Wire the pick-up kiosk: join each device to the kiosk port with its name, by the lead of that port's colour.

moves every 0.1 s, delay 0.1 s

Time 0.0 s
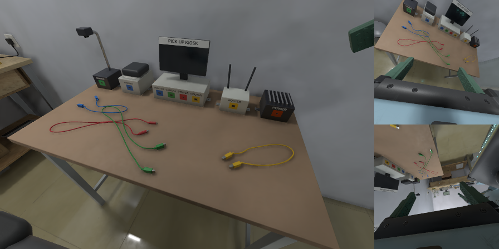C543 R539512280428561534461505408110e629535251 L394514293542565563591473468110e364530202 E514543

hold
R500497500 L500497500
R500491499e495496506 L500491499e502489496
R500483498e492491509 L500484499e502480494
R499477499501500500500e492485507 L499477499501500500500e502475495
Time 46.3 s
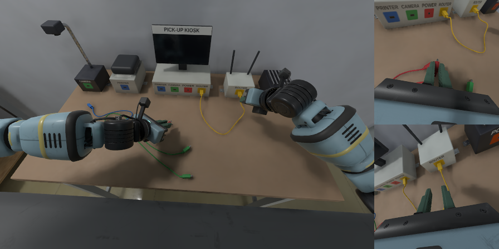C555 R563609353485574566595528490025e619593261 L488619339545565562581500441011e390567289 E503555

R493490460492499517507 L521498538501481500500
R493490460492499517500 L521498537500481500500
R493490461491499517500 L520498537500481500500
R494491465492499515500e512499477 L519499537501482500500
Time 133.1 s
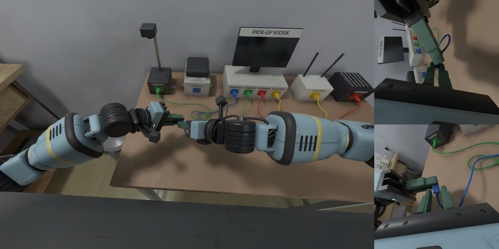C555 R502610329438556555578550538024e612569285 L501609334578550538455587478011e392593274 E503555

R499501501
hold
R500500500500500500476
hold
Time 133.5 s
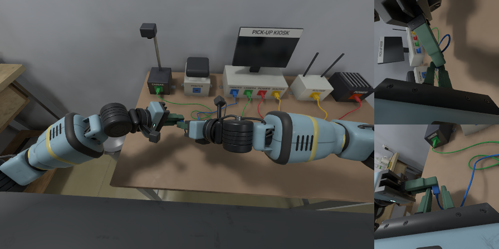C555 R502611330438556555578550538023e611570285 L501609334578550538455587478011e392593274 E503555

hold
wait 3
L500500500500500500511
hold
hold
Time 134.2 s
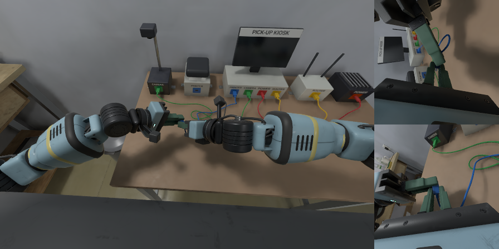C555 R501611330438556555578550538015e611570285 L501609334578550538455587478016e392593274 E503555

hold
L497498499
L493496496
L489493494
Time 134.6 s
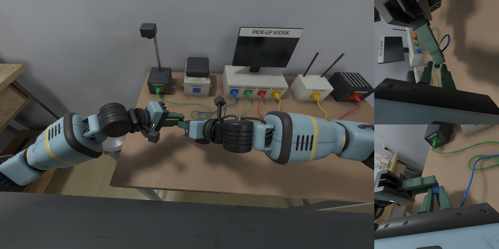C555 R502611330438556555578550538015e611570285 L500608334578550538455587478022e392593274 E503555

L486490493
L485490493
L488492494
R501501503500502499500 L492495496
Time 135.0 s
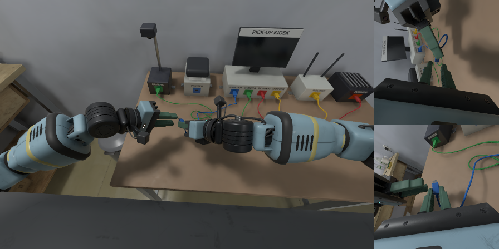C555 R502611330438556555578550538015e611570285 L494604330578550538455587478022e386590271 E503555

R503502508501503497500
R505503515501505494500
R508505523502508492500e489492510
R510507529502510490500 L500500500
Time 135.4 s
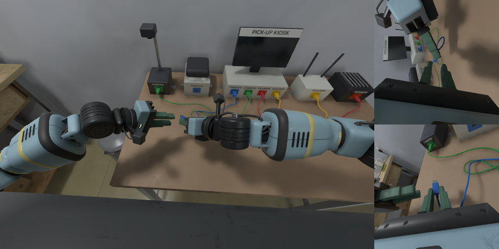C555 R503611334443558558582546535015e609569286 L492603330578550538455587478022e384588270 E503555

R512508533502512488500
R512508535503513487500
R513508535503512487500
R513508534503512487500
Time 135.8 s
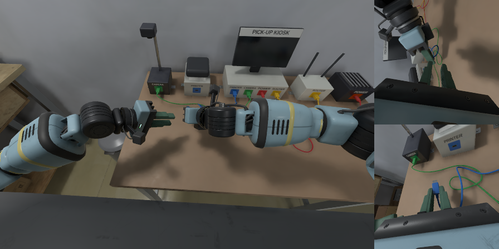C555 R509615349468564570594527519015e601566292 L492603330578550538455587478022e384588270 E503555

R513507534503513487500
R512507534503512488500
R512508533502511489500
R510509529502509491500
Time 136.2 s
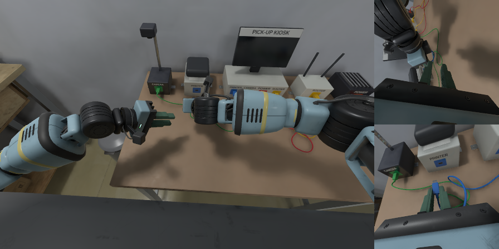C555 R515618364493565575600509502015e590565296 L492603330578550538455587478022e384588270 E503555

R507509524502506493500
R504508518501503496500
R502507512
R501504506
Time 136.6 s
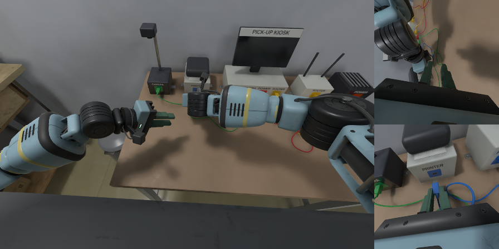C555 R517622374505564577600500494015e581566298 L492603330578550538455587478022e384588270 E503555

R500502502
hold
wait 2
R500500501
hold
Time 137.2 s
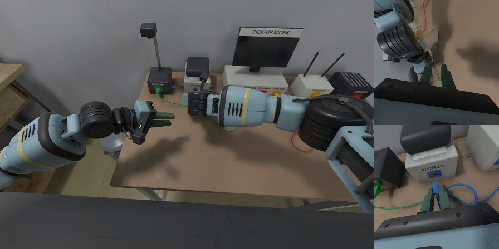C555 R517623375505564577600500494015e581566298 L492603330578550538455587478022e384588270 E503555

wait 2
R500500501
R500500502500501500500
R501501505
R501501506499501499500
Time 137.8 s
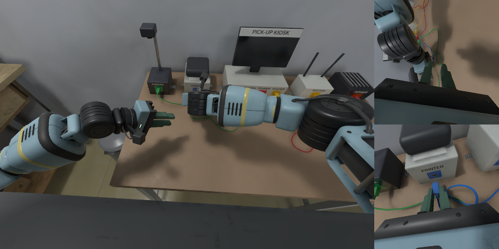C555 R517623375505564577600500493015e580566298 L492603330578550538455587478022e384588270 E503555

R501501507
R501501508
R501501508500501500500
R500501506
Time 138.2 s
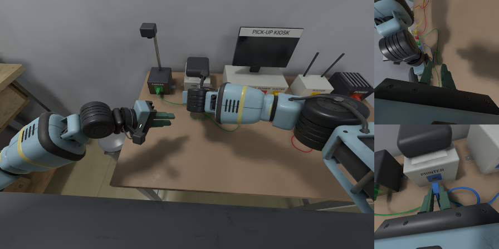C555 R518624378506565576600499493015e578566299 L492603330578550538455587478022e384588270 E503555

R500500506
R500500507
R501500508
R501500509
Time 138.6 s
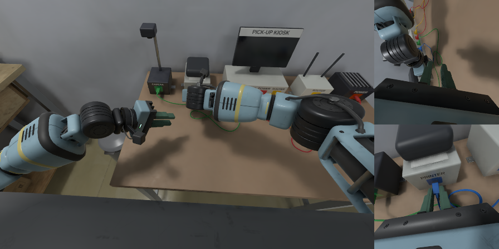C555 R518624381507565575600499492015e576567299 L492603330578550538455587478022e384588270 E503555

R502501512
R502501514
R502502513
R502502512
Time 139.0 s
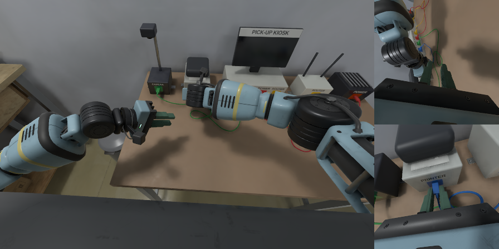C555 R518624383507566575600499492015e575567300 L492603330578550538455587478022e384588270 E503555

hold
hold
hold
hold
L499502504
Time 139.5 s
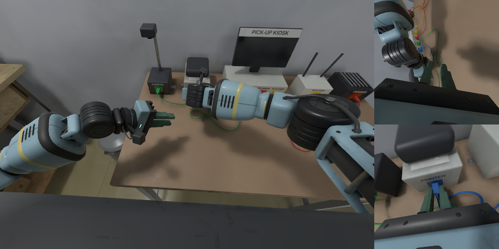C555 R518624383507566575600499492015e574567300 L492603330578550538455587478022e384588271 E503555

L499503505
hold
hold
hold
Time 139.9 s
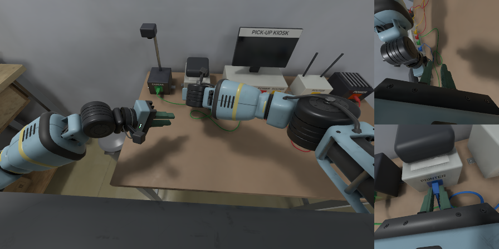C555 R518624383507566575600499492015e574567300 L492603331578550538455587478022e384588271 E503555

R501500507
R500500501501500500510
R500499500
hold
hold
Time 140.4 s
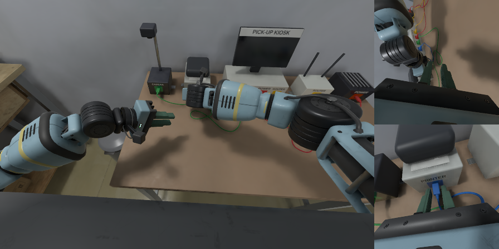C555 R518624382507565575600499491025e575567299 L492604330578550538455587478022e384588269 E503555

L500500500
R500497499
R500491496
R502484493e509488502
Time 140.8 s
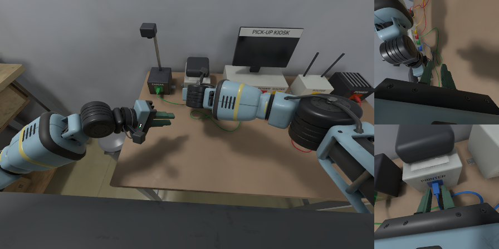C555 R518623382507565576600499492025e576567299 L492604330578550538455587478022e384588270 E503555

R506481489500499500500
R513481484
R522484481499499499500
R532489478499498500500
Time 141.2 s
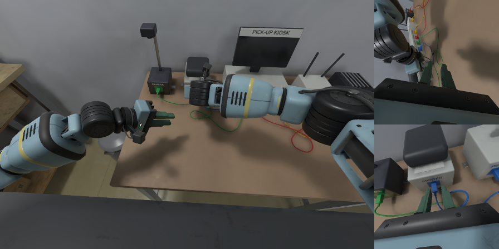C555 R521616377506565576600499493025e583562299 L492604330578550538455587478022e385588270 E503555

R539493475499498500500
R542496473499498500500
R542497473499497500500
R543497473
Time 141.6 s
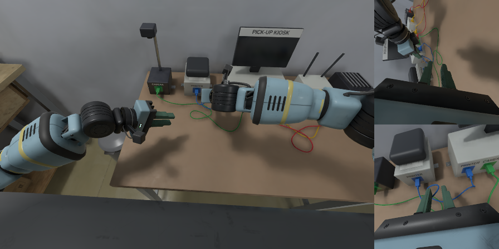C555 R536612366504566575600499496025e602558293 L492604330578550538455587478022e384588270 E503555

R543496473499498500500
R542496474499497500500e543490469
R542496474e541489466
R542496473500498500500e538491462
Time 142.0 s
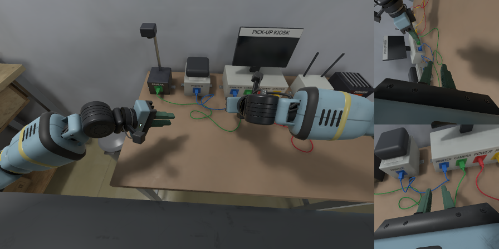C555 R555610354501566575600499500025e622555281 L492604330578550538455587478022e384588270 E503555

R542497473499497500500
R543496474499497500500
R543496474499498500500
R542496473499498500500
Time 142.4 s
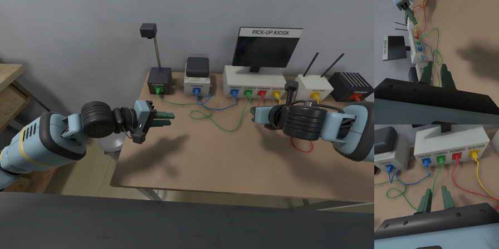C555 R573608343498567574600499504025e638552262 L492604330578550538455587478022e384588270 E503555

R541497473500498500500
R542496474500498500500
R541496475499497500500
R538496477
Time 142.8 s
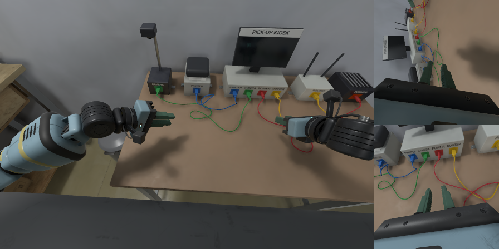C555 R592607330496567574600498507025e648549239 L492604330578550538455587478022e384588270 E503555

R533497480500498500500
R524498485
R516499491
R507499496
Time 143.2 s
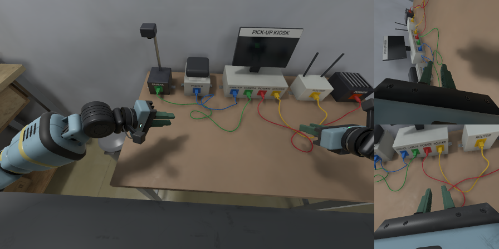C555 R605605322494568573600498510025e650546219 L492604330578550538455587478022e384588270 E503555

hold
hold
hold
hold
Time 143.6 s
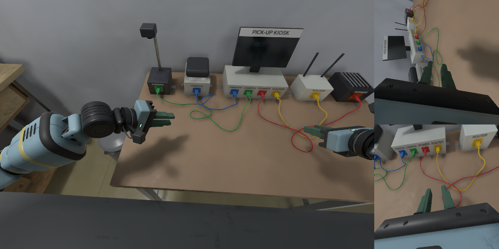C555 R608605320494568573599499510025e650546217 L492604330578550538455587478022e384588270 E503555

hold
hold
hold
hold
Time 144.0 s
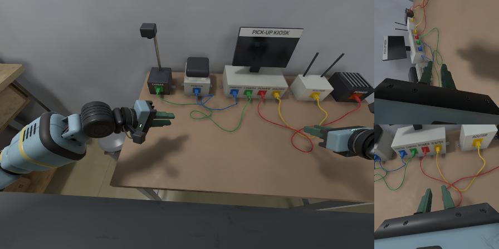C555 R608605320494568573600498510025e650546217 L492604330578550538455587478022e384588270 E503555

hold
hold
hold
hold
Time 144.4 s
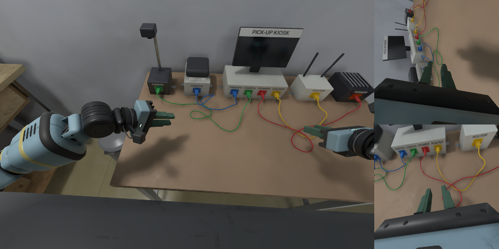C555 R608605320494568573600498510025e650546217 L492604330578550538455587478022e384588270 E503555

done
